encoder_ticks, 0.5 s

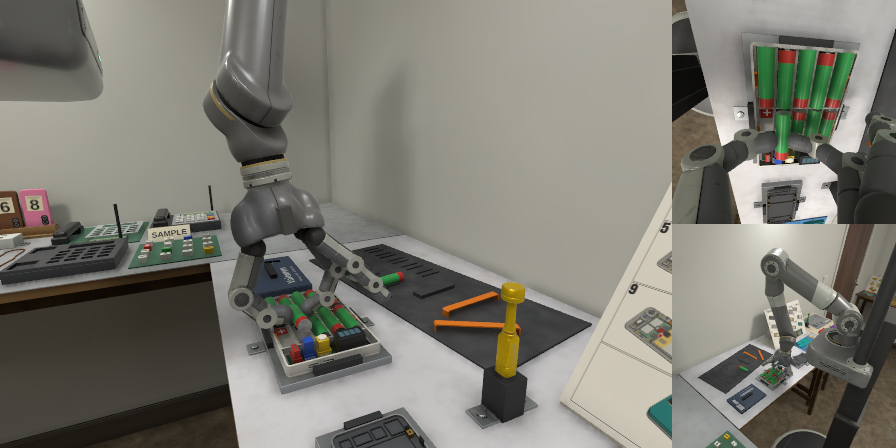R joints -25 57 -15 143 -1 -27 39, 346 -8 43, 12 -14 -98, 98 -12 13, 10, tips 0 -20 158, 30 110 168, 0 14 160, -30 111 168. Torso joints 973. Camera 184 -407 270, 47 85 -24, 87 -49 -3
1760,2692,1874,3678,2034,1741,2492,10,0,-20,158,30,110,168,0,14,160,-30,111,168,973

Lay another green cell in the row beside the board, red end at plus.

1793,2700,1883,3675,2017,1716,2494,0,0,-18,157,30,111,167,0,12,158,-30,111,168,973
